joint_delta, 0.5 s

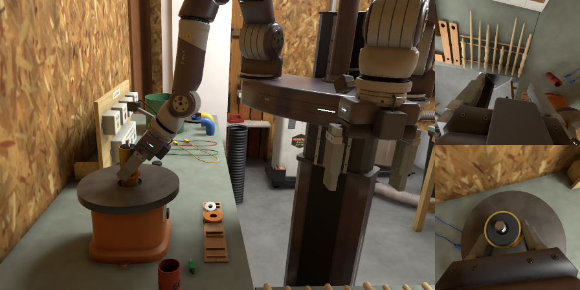R joints -2 23 64 84 -119 34 -14, 457 -287 207, 42 -48 -77, -75 -66 1, 57. L joints 10 18 17 116 0 28 35, 388 248 334, 1 0 -100, 71 -70 0, 94. Torso joints 855. Base. Camera 882 388 541, -71 -63 -32, -67 74 3

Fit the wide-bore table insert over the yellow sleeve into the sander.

R499529513470485505518515 B500500500
